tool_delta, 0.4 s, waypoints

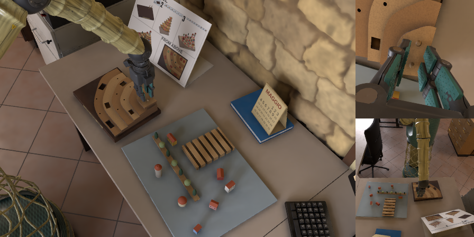R -135 1103 930, 1 100 1, 81 -1 58, 24. Base. Camera 1217, 0 81 59, 100 0 0

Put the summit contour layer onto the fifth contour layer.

R500500525 B500500500
